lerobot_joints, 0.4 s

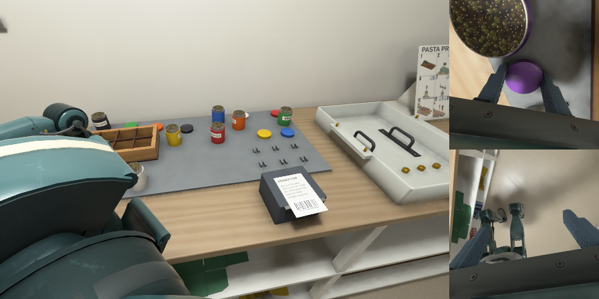R joints -17 141 42 87 -41 103 -150, 391 -279 400, 0 0 -100, 0 -100 0, 110. L joints 96 136 -103 119 -97 84 -80, 123 560 24, 1 -1 -100, 90 44 0, 51. Torso joints 314. Base. Head 45 39. Camera 90 60 453, 55 55 -63, 70 -71 0
{"right_j1.pos": -16.5, "right_j2.pos": 141.2, "right_j3.pos": 42.1, "right_j4.pos": 87.0, "right_j5.pos": -40.9, "right_j6.pos": 103.3, "right_j7.pos": -149.9, "right_grip.pos": 100, "left_j1.pos": 95.7, "left_j2.pos": 136.2, "left_j3.pos": -102.6, "left_j4.pos": 118.9, "left_j5.pos": -97.4, "left_j6.pos": 84.1, "left_j7.pos": -80.3, "left_grip.pos": 46, "t1.pos": 314.2, "forward.pos": 0.0, "left.pos": 0.0, "turn_left.pos": 0.0, "pan.pos": 44.6, "tilt.pos": 38.9}

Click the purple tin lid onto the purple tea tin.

{"right_j1.pos": -16.5, "right_j2.pos": 141.3, "right_j3.pos": 42.1, "right_j4.pos": 86.8, "right_j5.pos": -40.8, "right_j6.pos": 103.5, "right_j7.pos": -149.9, "right_grip.pos": 100, "left_j1.pos": 94.8, "left_j2.pos": 136.8, "left_j3.pos": -94.8, "left_j4.pos": 119.6, "left_j5.pos": -93.4, "left_j6.pos": 90.1, "left_j7.pos": -80.8, "left_grip.pos": 36, "t1.pos": 313.2, "forward.pos": -0.1, "left.pos": 0.0, "turn_left.pos": 0.0, "pan.pos": 44.6, "tilt.pos": 38.9}
